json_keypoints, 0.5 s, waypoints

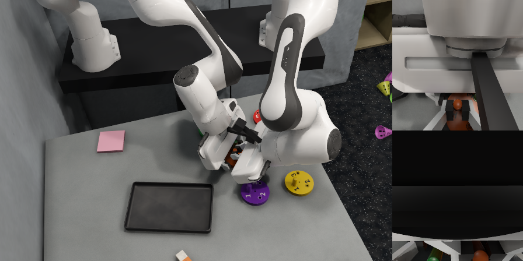R 625 98 15, 23 38 -90, 86 -51 0, 80. L 648 108 50, -42 -72 -54, -86 50 0, 10. Camera 1338 16 956, -65 -1 -76, 6 100 -7
{"right": {"points": [597.7, 52.3, 122.7, 581.7, 123.5, 15.1, 667.8, 72.6, 15.1]}, "left": {"points": [699.1, 194.3, 115.0, 635.0, 115.3, 49.7, 661.3, 99.9, 49.5]}}

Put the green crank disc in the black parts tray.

{"right": {"points": [551.1, 11.2, 158.6, 531.8, 83.5, 52.4, 621.0, 38.4, 52.5]}, "left": {"points": [714.6, 189.7, 159.6, 658.9, 105.1, 94.6, 676.7, 95.9, 94.4]}}
